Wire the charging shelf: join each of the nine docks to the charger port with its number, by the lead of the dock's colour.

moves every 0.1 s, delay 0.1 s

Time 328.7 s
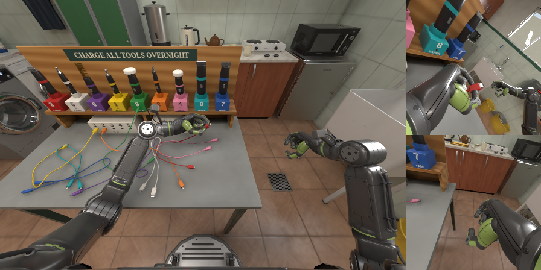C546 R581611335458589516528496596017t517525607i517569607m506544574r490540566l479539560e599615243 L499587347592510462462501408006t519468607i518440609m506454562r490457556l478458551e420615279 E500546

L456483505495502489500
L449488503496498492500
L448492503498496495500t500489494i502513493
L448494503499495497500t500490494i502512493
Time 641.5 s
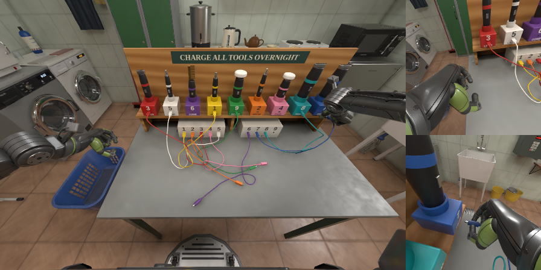C546 R643602376510587548599495489001t517534607i519553609m506545563r490542556l478541551e610534284 L413602333544588516528504404017t517476606i517431608m507457574r490460566l479460559e362552234 E500546

R501498505501500500500
R501498511
R500498510501500500500e490500511
R500498505e491496508
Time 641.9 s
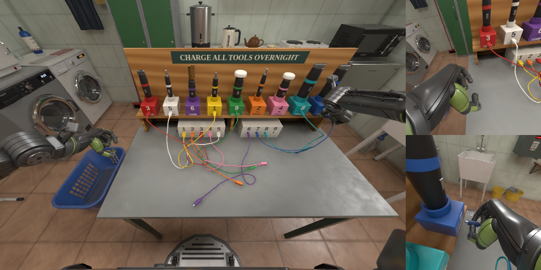C546 R644602379510587548599495489001t517534607i519553609m506545563r490542556l478541551e607535287 L413602333544589516528504404017t517476606i517431608m507457574r490460566l479460559e362552234 E500546

R499497501
R499496500
R500498500
R501501500
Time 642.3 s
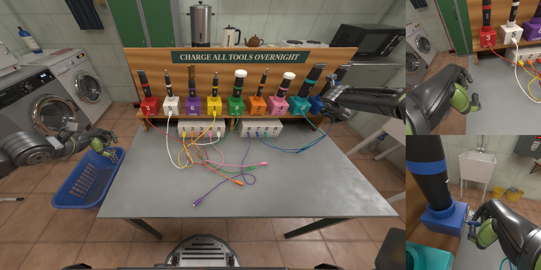C546 R644601380510587549599495489001t517534607i519553609m506545563r490542556l478541551e606533288 L413602333544588516528504404017t517476606i517431608m507457574r490460566l479460559e362552234 E500546

R501502500
R501501501e496499504
R500500501500501500500e494497505
R499497501500502500500e494497505
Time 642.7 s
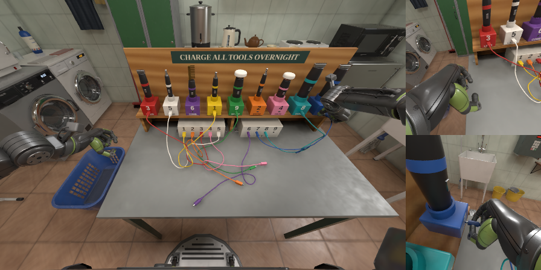C546 R644603381510587549599495488001t516534607i519554609m506545563r490542556l478541551e604533289 L413602333544588516528504404017t517476606i517431608m507457574r490460566l479460559e362552234 E500546

R498497501e495498504
R499498502e495499504
hold
hold
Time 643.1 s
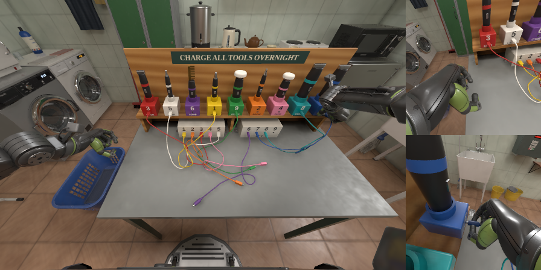C546 R644603381511587548599495487001t516534607i519554609m506545563r490542556l478541551e603533291 L413602333544588516528504404017t517476606i517431608m507457574r490460566l479460559e362552235 E500546

hold
R498498502500503500500t505525482i507473476e490498508
R497497504500506500500t506529477i508470470e482496513
R496496505501505500500t506530477e480495515
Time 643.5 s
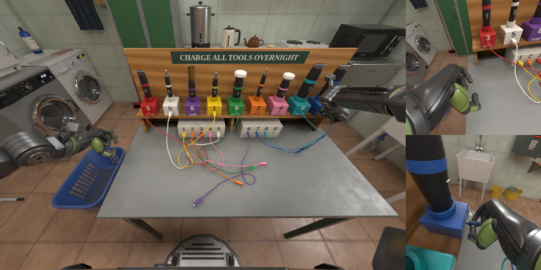C546 R644602381512587548599495484000t516534606i519554609m506545563r490542556l478541551e599532294 L413602333544589516528504404017t517476606i517431608m507457574r490460566l479460559e362552235 E500546

R497496507i509469469e481495513
R498496508501498500500r500501499e488498508
R500497508500495500500e495500503
R500497507500495500500
